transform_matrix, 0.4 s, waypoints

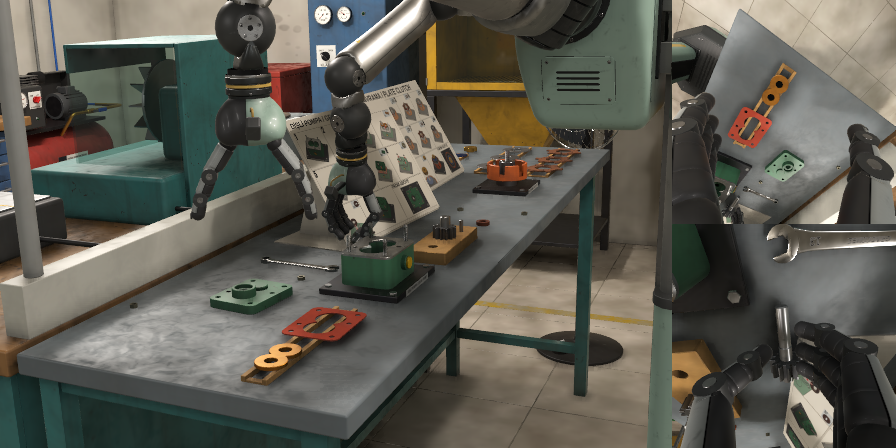R 537 -176 62, 10 -21 -97, 100 2 10, 22, tips 0 -21 145, 23 19 147, 0 19 146, -23 19 146. L 422 378 243, 1 1 -100, 87 49 1, 126, tips 0 76 145, 23 -74 147, 0 -74 147, -23 -74 147. Base. Camera -183 1358 511, 43 -87 -25, -90 -44 -4
right matrix: 0.001 0.995 0.097 0.537 0.978 0.019 -0.209 -0.176 -0.210 0.095 -0.973 0.062; gripper: 0.022; thumb: 0.000 -0.021 0.145; index: 0.023 0.019 0.147; middle: 0.000 0.019 0.146; ring: -0.023 0.019 0.146
left matrix: -0.489 0.872 0.008 0.422 0.872 0.489 0.005 0.378 0.001 0.010 -1.000 0.243; gripper: 0.126; thumb: 0.000 0.076 0.145; index: 0.023 -0.074 0.147; middle: 0.000 -0.074 0.147; ring: -0.023 -0.074 0.147
base: 0.000 0.000 0.000

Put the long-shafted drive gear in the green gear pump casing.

right matrix: -0.014 0.994 0.110 0.539 0.975 0.038 -0.221 -0.179 -0.224 0.104 -0.969 0.020; index: 0.023 0.020 0.146; middle: 0.000 0.020 0.147; ring: -0.023 0.020 0.146
left matrix: -0.489 0.872 0.007 0.422 0.872 0.489 0.005 0.378 0.001 0.009 -1.000 0.243
